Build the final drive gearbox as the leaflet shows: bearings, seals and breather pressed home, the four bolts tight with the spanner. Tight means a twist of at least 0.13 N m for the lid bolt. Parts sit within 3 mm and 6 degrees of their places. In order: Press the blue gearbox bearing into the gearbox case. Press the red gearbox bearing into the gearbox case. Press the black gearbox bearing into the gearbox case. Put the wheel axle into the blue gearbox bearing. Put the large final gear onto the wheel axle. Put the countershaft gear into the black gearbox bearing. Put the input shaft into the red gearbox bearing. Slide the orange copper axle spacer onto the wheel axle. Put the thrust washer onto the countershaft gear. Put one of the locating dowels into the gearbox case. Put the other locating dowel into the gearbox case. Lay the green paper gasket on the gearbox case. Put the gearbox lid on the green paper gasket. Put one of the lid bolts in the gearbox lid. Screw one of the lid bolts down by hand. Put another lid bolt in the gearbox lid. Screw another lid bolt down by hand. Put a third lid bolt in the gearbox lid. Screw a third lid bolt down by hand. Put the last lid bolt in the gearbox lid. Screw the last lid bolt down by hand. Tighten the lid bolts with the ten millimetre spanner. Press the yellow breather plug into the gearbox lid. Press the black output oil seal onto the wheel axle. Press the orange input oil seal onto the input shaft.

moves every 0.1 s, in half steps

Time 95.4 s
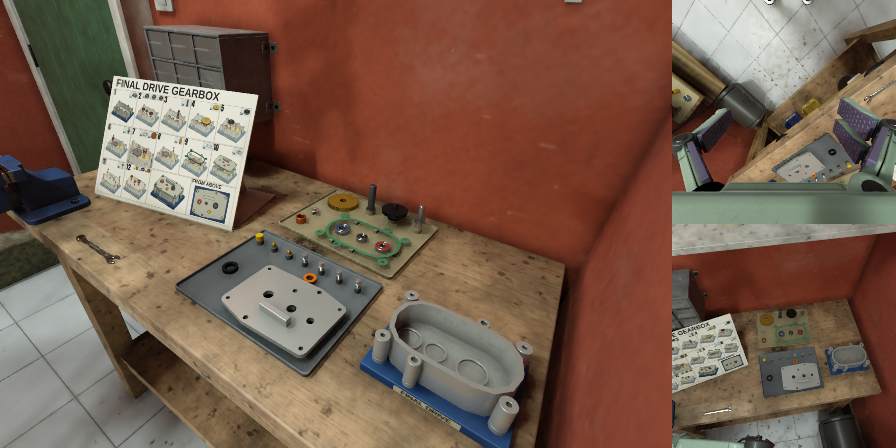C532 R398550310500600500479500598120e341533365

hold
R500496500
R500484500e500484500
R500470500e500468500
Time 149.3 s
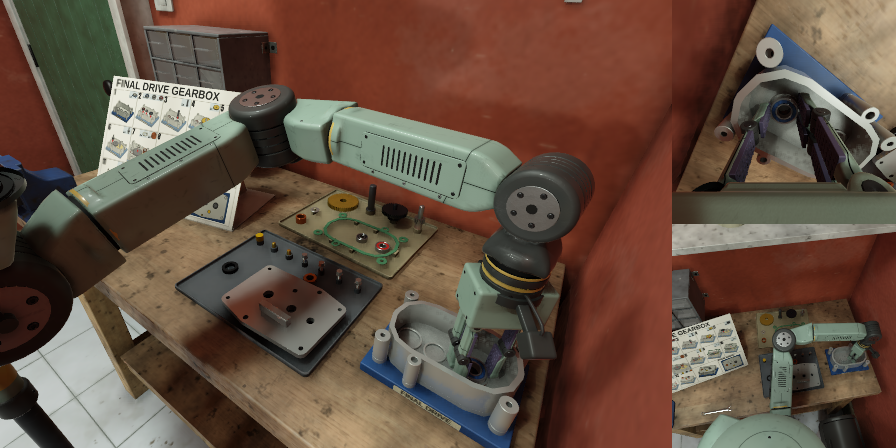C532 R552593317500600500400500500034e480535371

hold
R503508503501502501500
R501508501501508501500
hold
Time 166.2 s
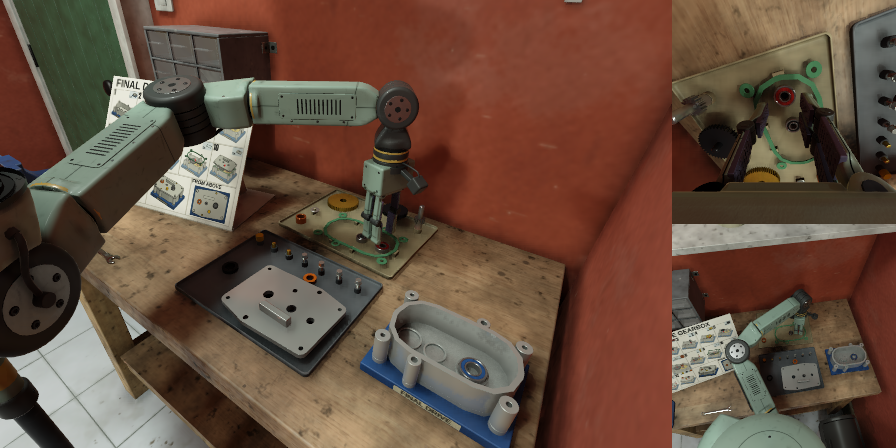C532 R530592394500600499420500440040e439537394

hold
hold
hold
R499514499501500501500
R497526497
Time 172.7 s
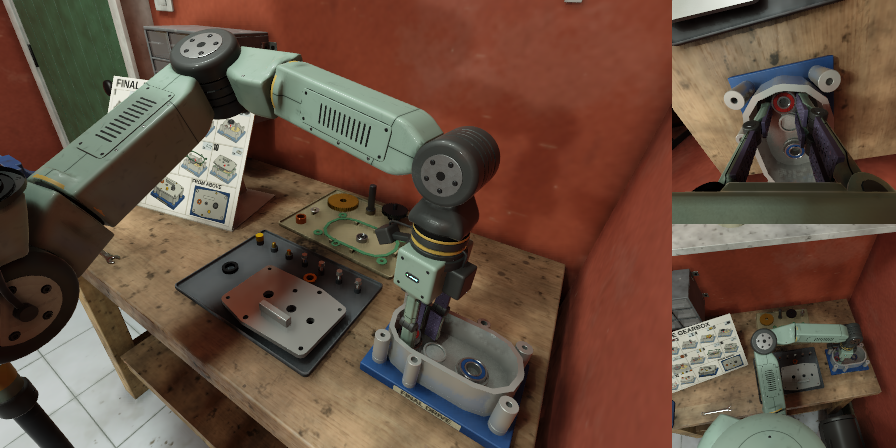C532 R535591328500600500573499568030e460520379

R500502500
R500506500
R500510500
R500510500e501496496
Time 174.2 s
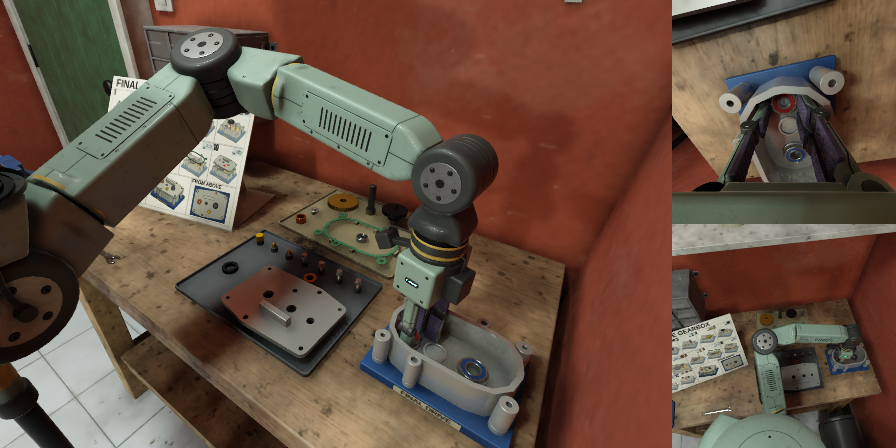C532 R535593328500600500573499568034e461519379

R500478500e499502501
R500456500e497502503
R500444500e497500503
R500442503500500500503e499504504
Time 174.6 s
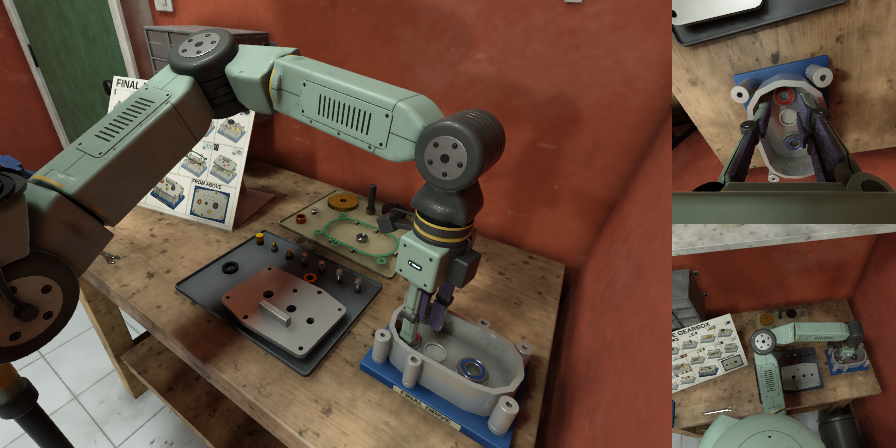C532 R535585328501600500573499568034e460519379

R497454520499502501503e490506510
R491474542499504501500e481522521
R486496572500506500500e468540536
R483512594500508500500e455540540
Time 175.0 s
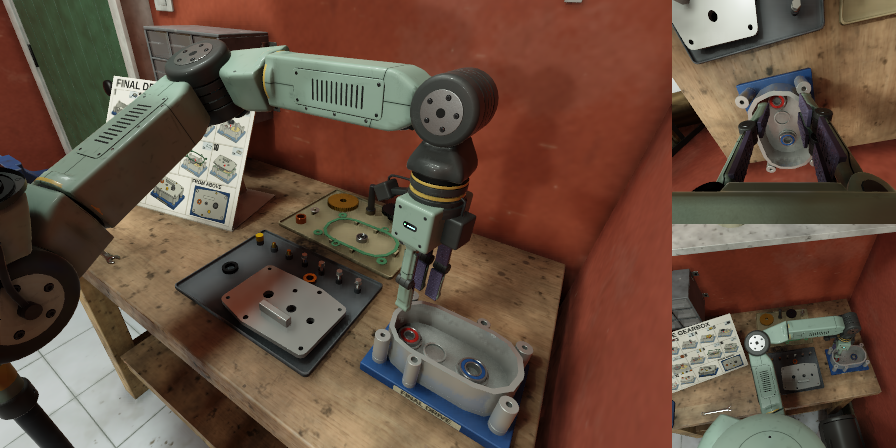C532 R533579337501600500575500566037e455524384

R481520604501512501500e448530536
R480522609501516501500e447528532
R478522607500522500500
R478522610500528500500
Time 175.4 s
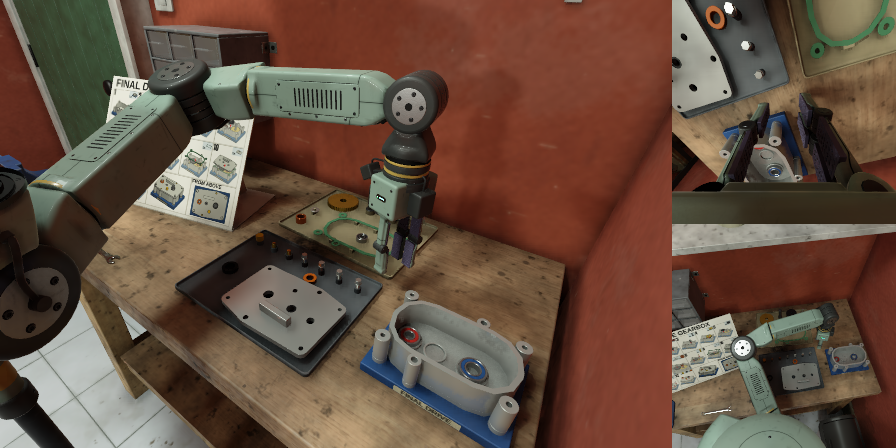C532 R528583361500600499583500556037e443531391

R478516607503528500500e453514517
R478512607503528500500e457510513
R481508607500526500500e463512511
R483506600500522500500
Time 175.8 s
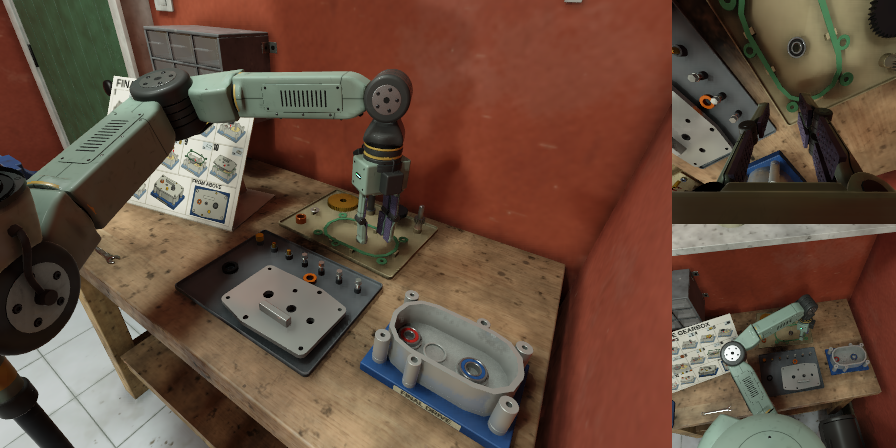C532 R523586384500600499593500538037e434535395

R486512586503520500500
R487520562503514500500
R492524535500508500500
R497524517
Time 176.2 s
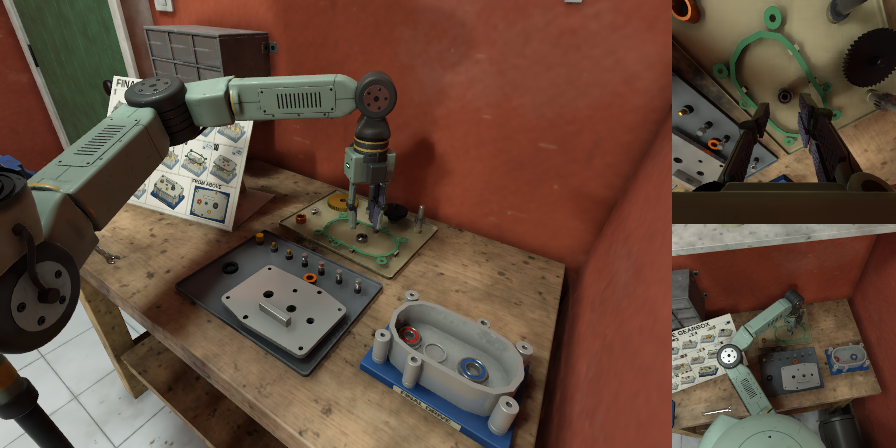C532 R520590399500600499596501527037e431538396

R500516506
hold
hold
hold
hold
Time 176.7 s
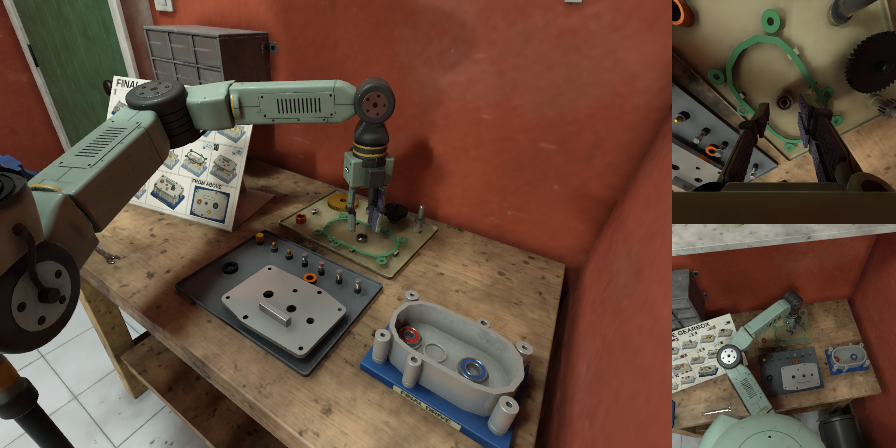C532 R520592399500600499596500527037e431539396

R500512500501500499500
R500526500
R501530501
R501522501
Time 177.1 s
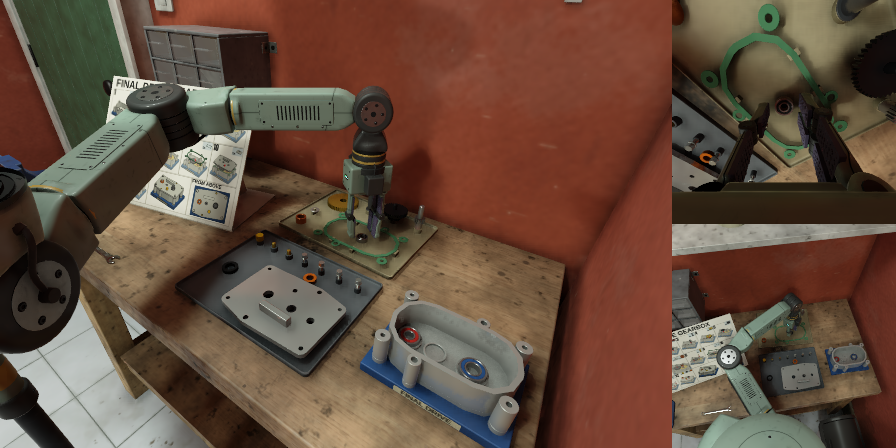C532 R520596400500600500596500527037e430541397

R501512499
R499504499
hold
hold
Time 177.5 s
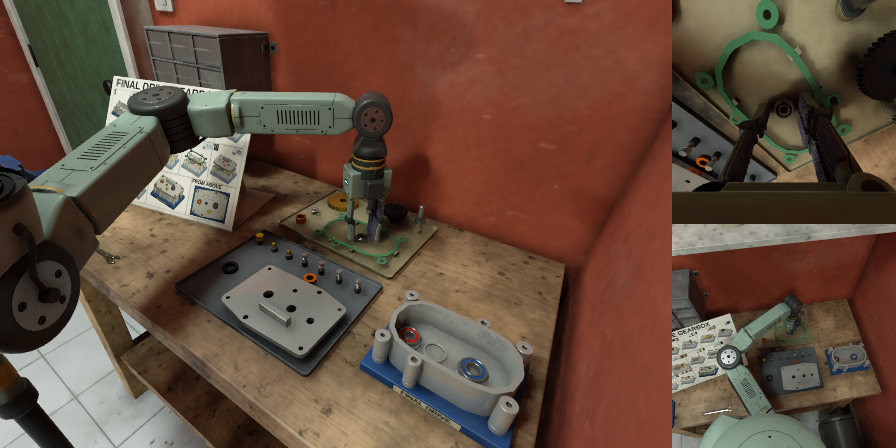C532 R520598399500600500596500527037e430542397

R500500500501500501478
hold
hold
hold
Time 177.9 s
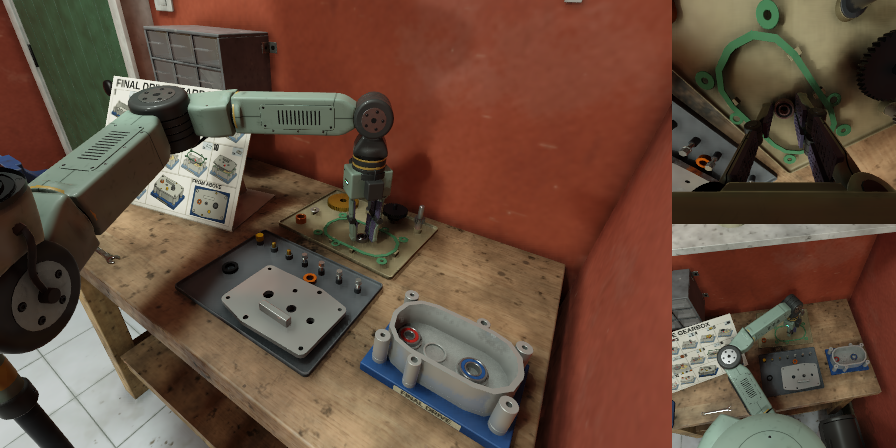C532 R520598399500600501596500527025e430542397

hold
hold
hold
hold
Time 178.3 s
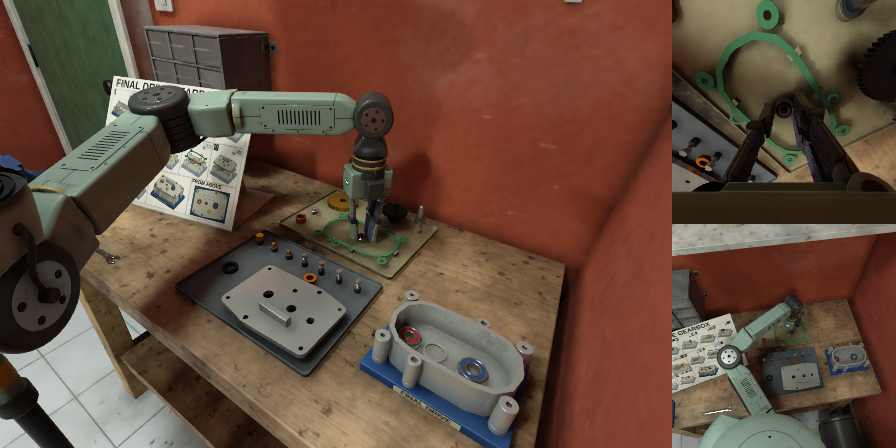C532 R520598399500600501596500527024e430542397

hold
hold
R500476500
R501454499
R506448483
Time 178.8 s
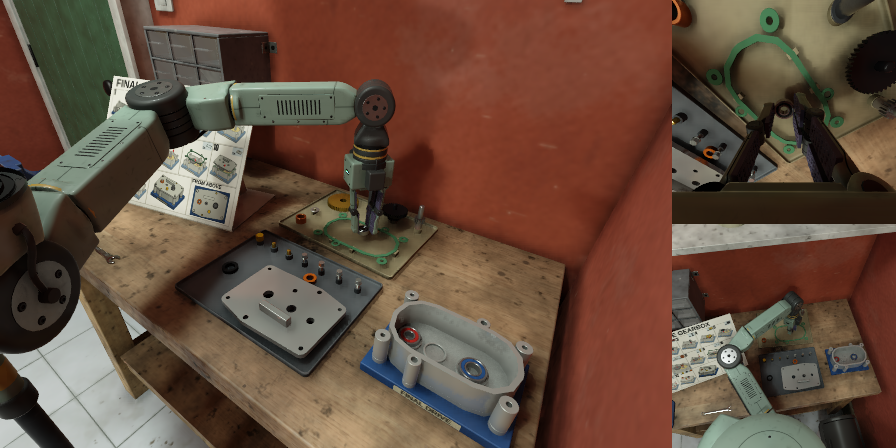C532 R521592399500600501596500527024e431539396

R511454462500498500500
R518466430499496499500
R526478403499496499500
R530484387499494501500e544488488
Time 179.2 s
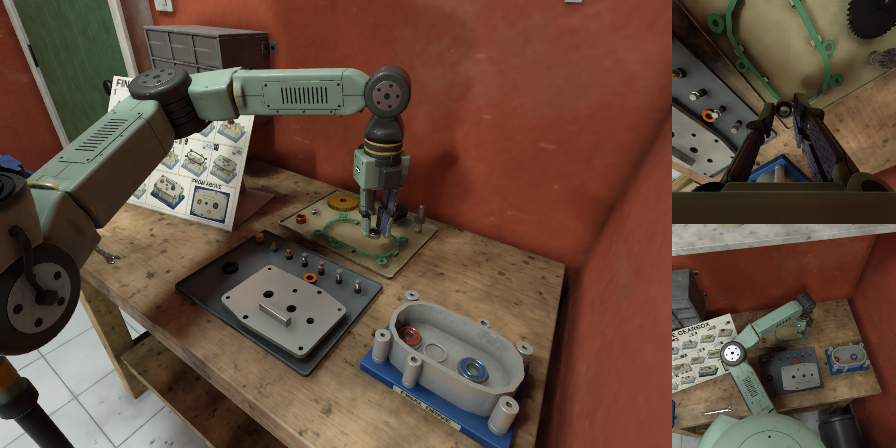C532 R525585382501600501595499530024e435534394

R531484385499494501500
R531482385497494500500
R531478385499494499500
R529476386499494499500
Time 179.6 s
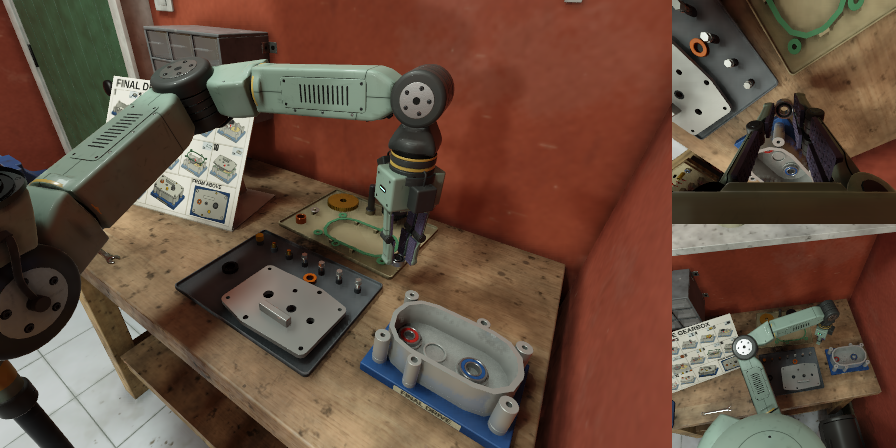C532 R532581357501600500594499534024e446530390

R529476386500494500500
R530478387499492501500
R530482390499492501500e566484459
R524494407499494499500e554494464
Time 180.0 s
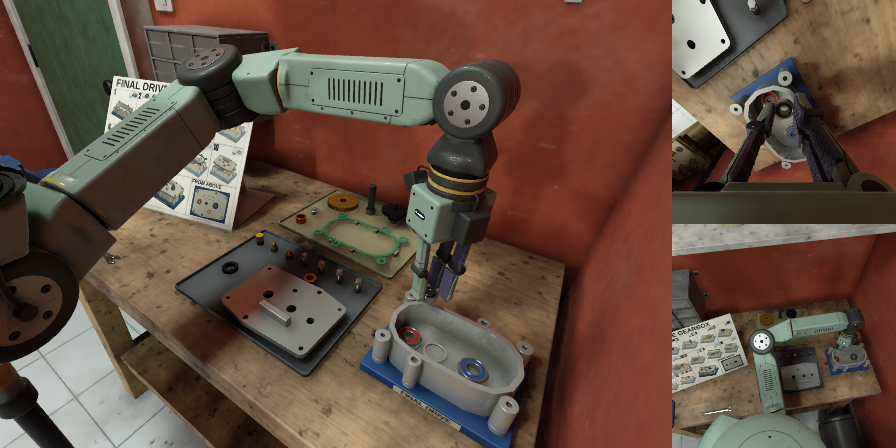C532 R539576333500600500592500540024e461524381

R520506425499494499500
R512518455
R505524482
R500518497
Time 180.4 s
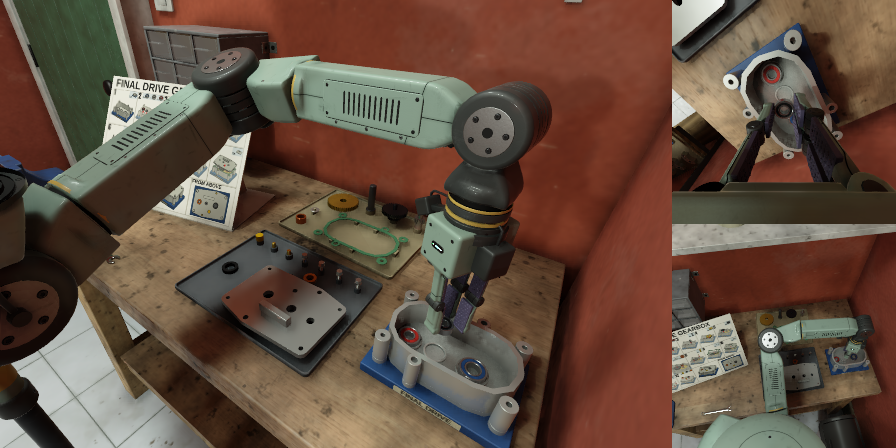C532 R541580324500600500591500542024e468525377

hold
hold
hold
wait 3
R500514500
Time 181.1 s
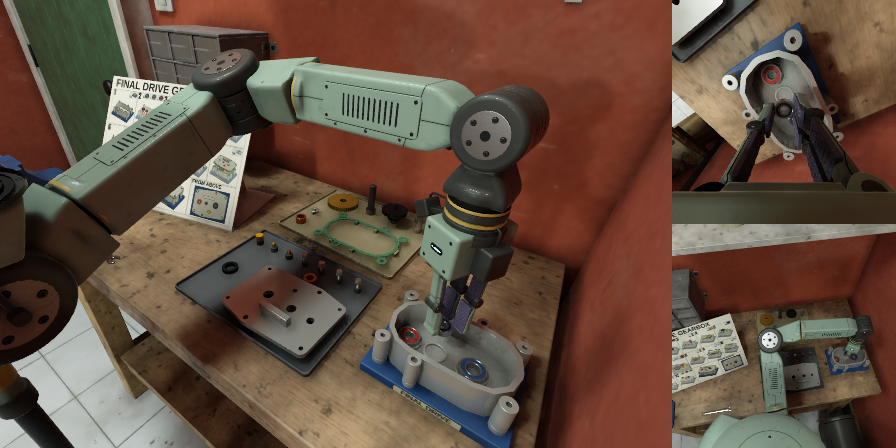C532 R541581324501600500591500542024e468525377

R501528501501500501500
R500538500
R500540500
R500534500
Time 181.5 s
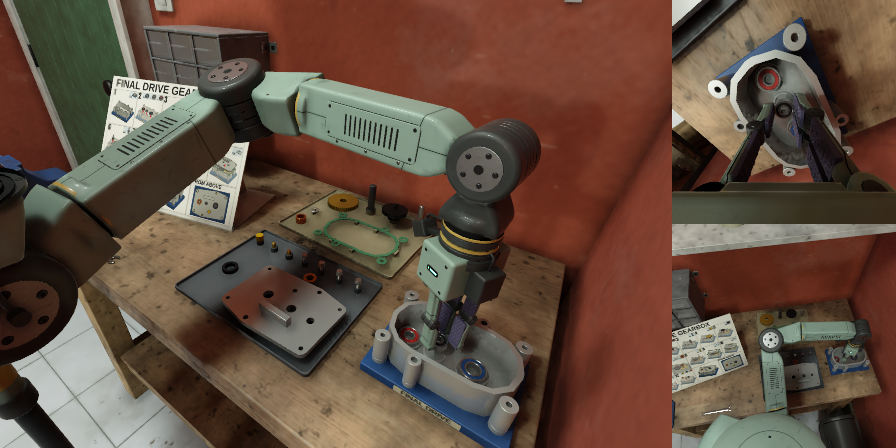C532 R541589325500600500591500542024e469528378

R500524500
hold
R500502500
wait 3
R500502500
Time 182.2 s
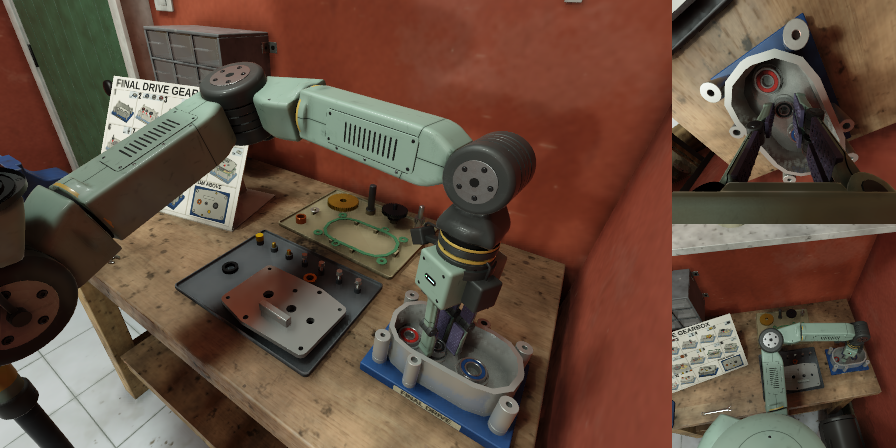C532 R541591325500600500591500542024e469529378

R500506500
R500508500
R500510500
R500512500
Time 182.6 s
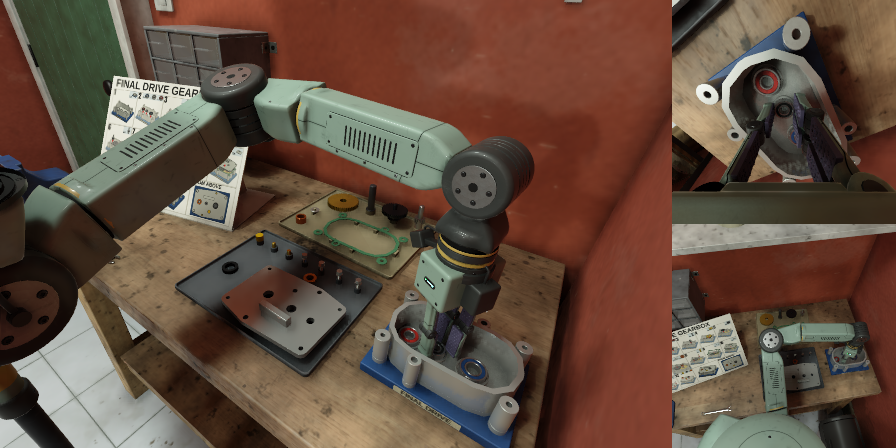C532 R541593325500600500591500542024e469530378

hold
R500508500
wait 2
R500504500
R500502500500500500515
R500502500500500500508
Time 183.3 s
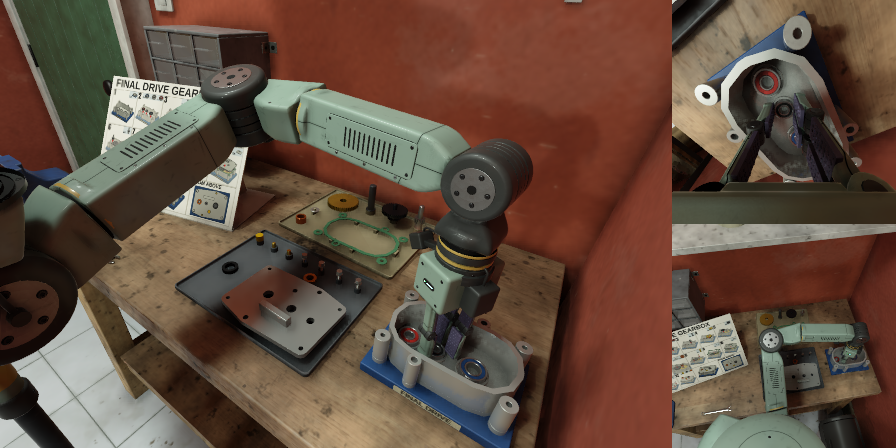C532 R541593324500600500591500542024e469530378

hold
hold
hold
hold
R500476500
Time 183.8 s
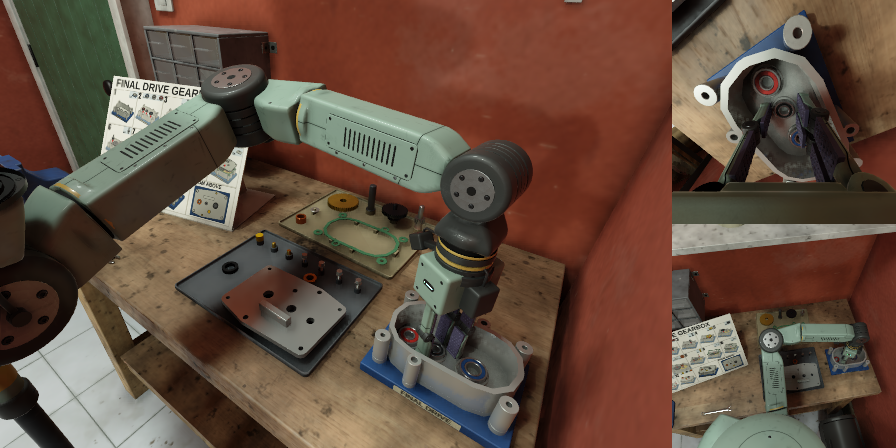C532 R541593324500600500591500542032e469530378

R500454500
R500442500
R500444503500498500495
R500452520500492500500
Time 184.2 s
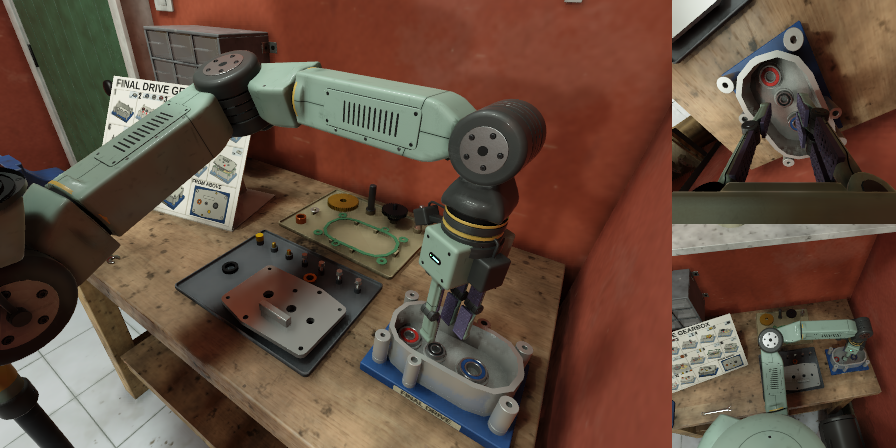C532 R541582325500600500591500542032e468525377

R496468542500484500500e476492512
R492482572500470500500e463498525
R488494595500460500500
R488500609500456500500
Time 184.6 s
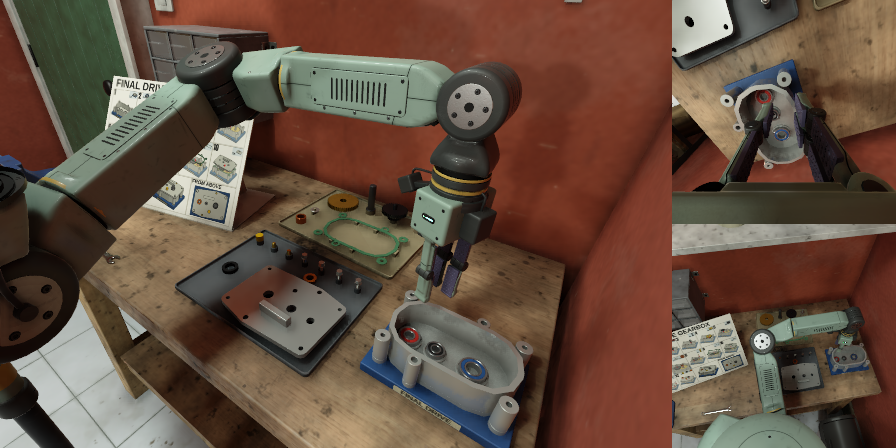C532 R539577339500600500580499560027e460523381

R488504614500452500500
R488504614500450500500
R486502613500448500500
R487500607501446501500
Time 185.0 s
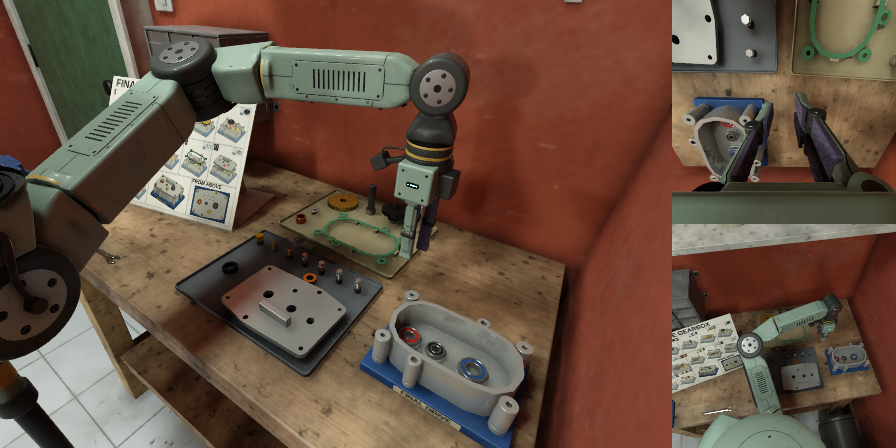C532 R536578365501600500552500586027e448523386

R488500595501450501500e472470494
R490500582501458501500e479446478
R491496578501464499500e484444474
R490494585501468499500e489468486
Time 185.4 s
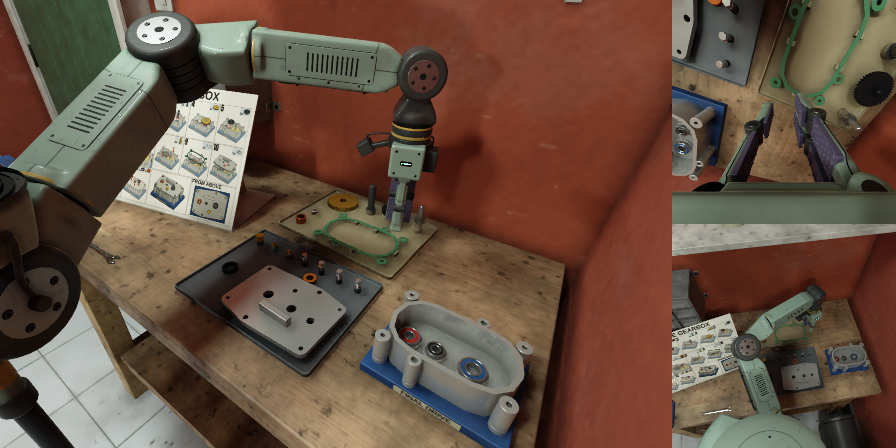C532 R534578384500600500520500598027e444514383

R488494597500468500500e494492497
R487492610500466500500
R485490611500464500500e507502499
R485490611503462500500e514500495
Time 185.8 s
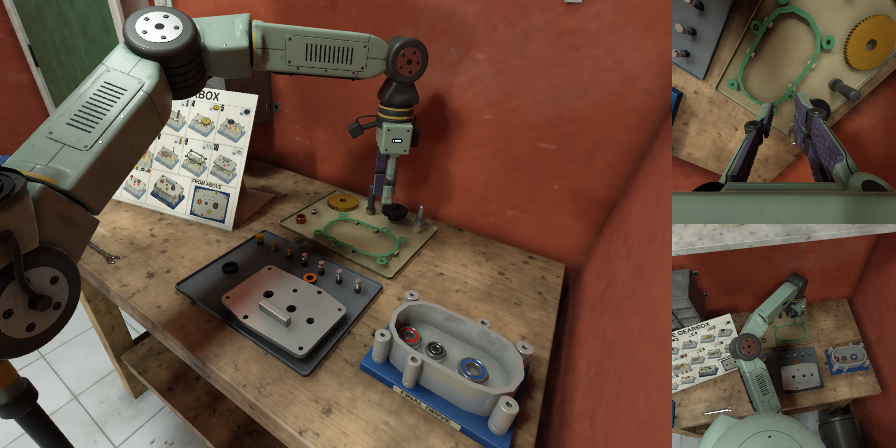C532 R530576407500600499494501600027e444514383

R488492600503464500500e524502493
R490500588500466500500e528504492
R493506568501472499500e528504492
R495514541503482500500e517504495
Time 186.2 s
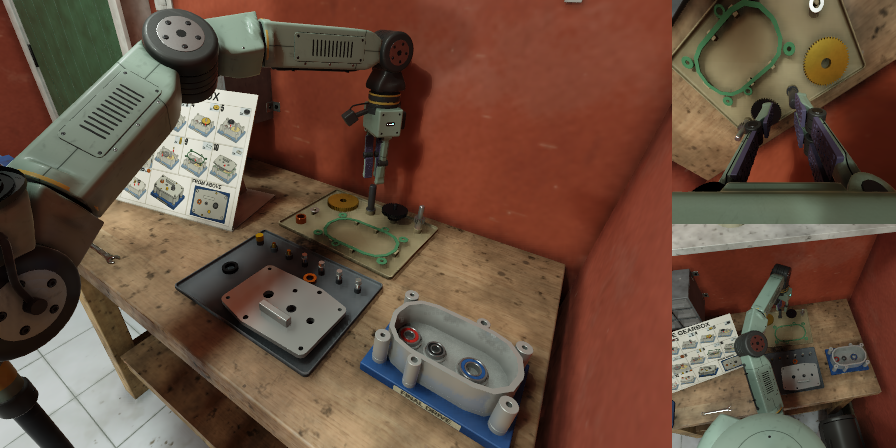C532 R528575426500600499469501595027e449515382

R498520518503492500500e509502497
R501516507e504500499
hold
hold
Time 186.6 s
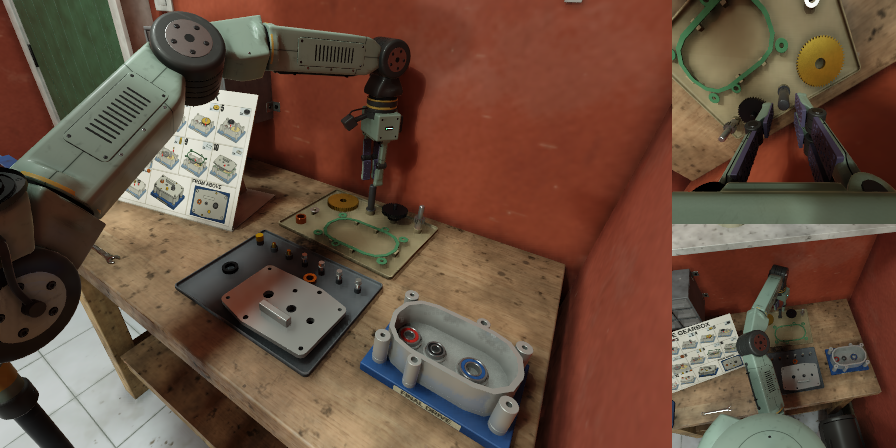C532 R528578429500600500466500594027e451516381

hold
hold
R499512499
R499524499
R499532499499500501500e503502500
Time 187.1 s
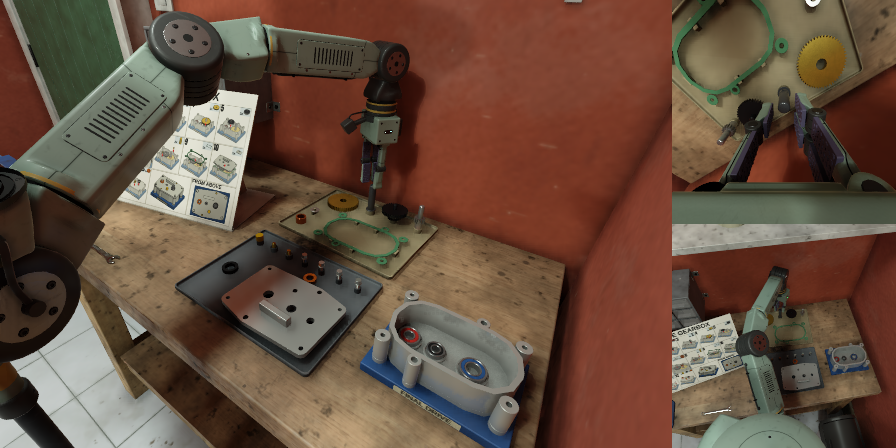C532 R527581428500600500466500594027e450516382

R501534499e507502499
R501528499e503502500
R500520500e499502501
hold
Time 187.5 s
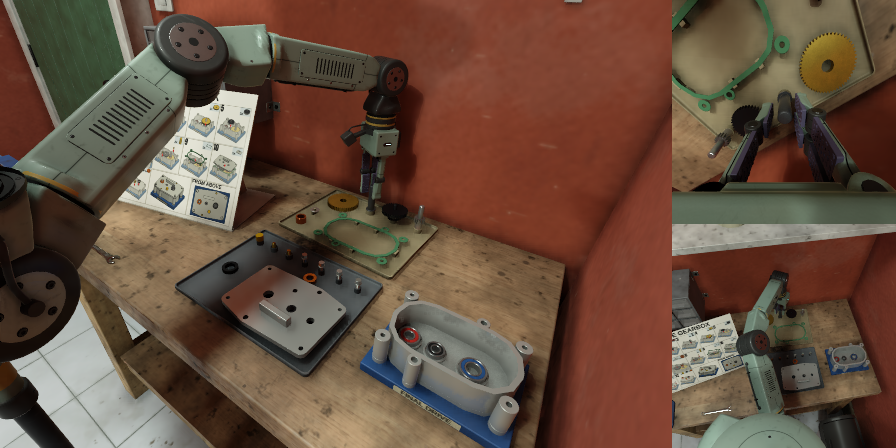C532 R528587428500600500466500594027e451516382

R500502500
R500500500
hold
R500500500500500500481
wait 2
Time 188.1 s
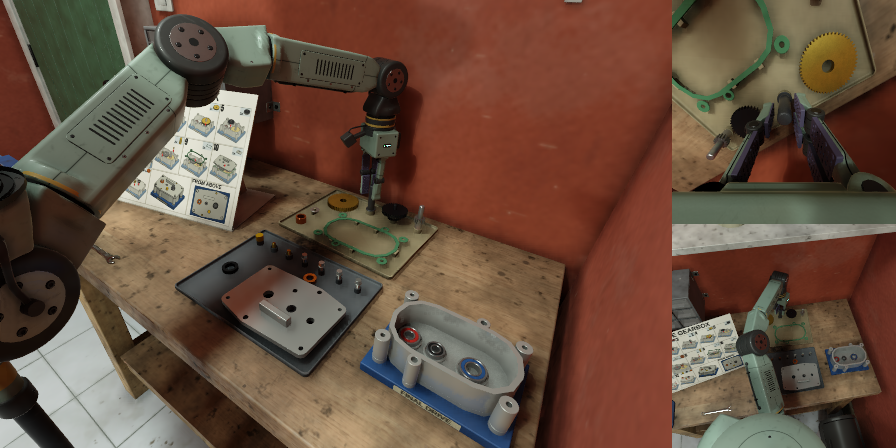C532 R528587428500600500466500594022e451517382

hold
hold
hold
hold
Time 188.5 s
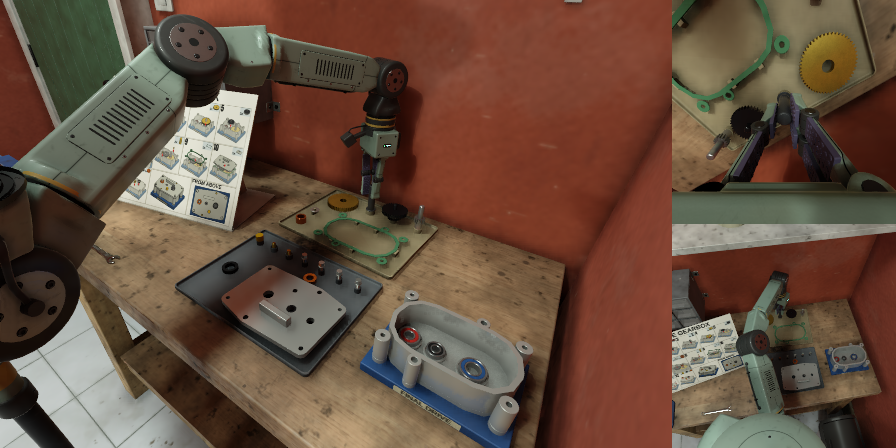C532 R528587428500600500466500594015e451517382

hold
hold
hold
R500478500
R500458497500502500500e496496499
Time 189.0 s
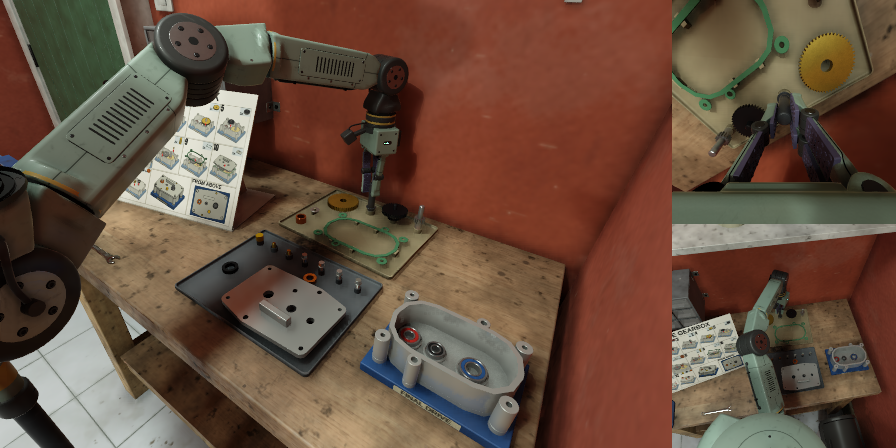C532 R528584428500600500466500594015e451516382

R502450484500508500500e489494500
R505458468500518500500e484492501
R514466437500534500500e479492504
R517476408500548500500e474502511
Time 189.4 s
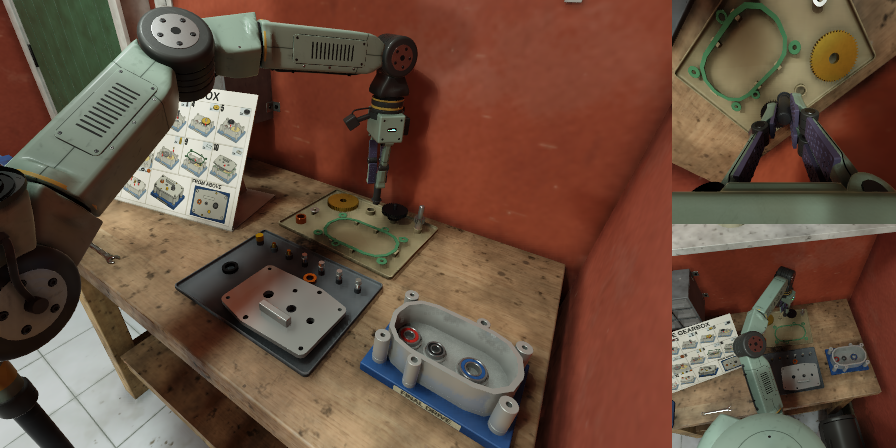C532 R530576418500600501485499599015e447514382

R520482391497558500500e478518518
R522486384497564500500e490536524
R525490384500566500500e505534517
R525490382499570499500e515518505
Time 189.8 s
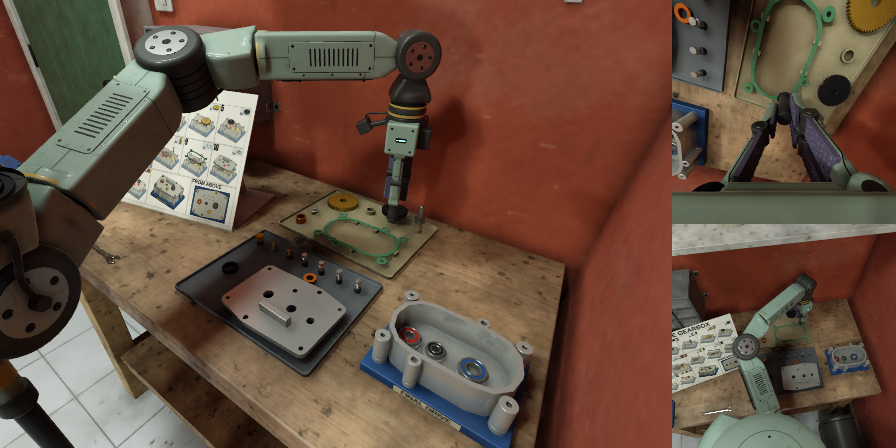C532 R535573393500600501534499594015e445520386

R524490380497572500500e527522502
R524490380499574501500e535526499
R525490384500574500500
R526488380500578500500
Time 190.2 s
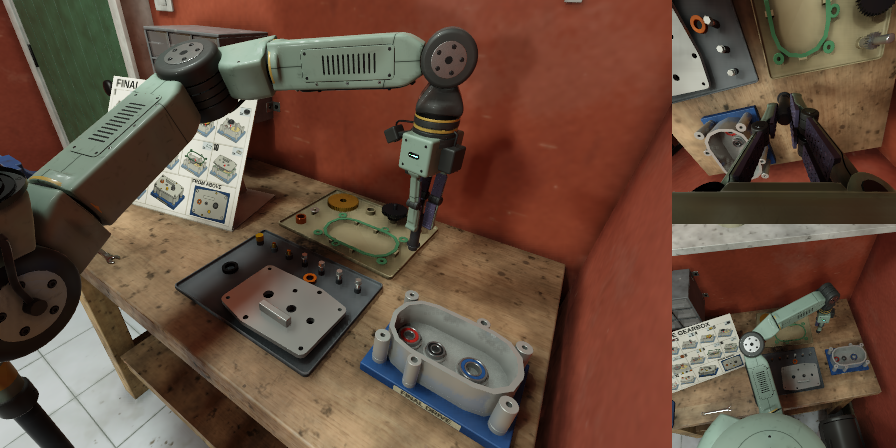C532 R541571367500600500579500561015e452523385

R523488383499576501500
R523486383497574500500
R526484383499572499500
R526482386500568500500
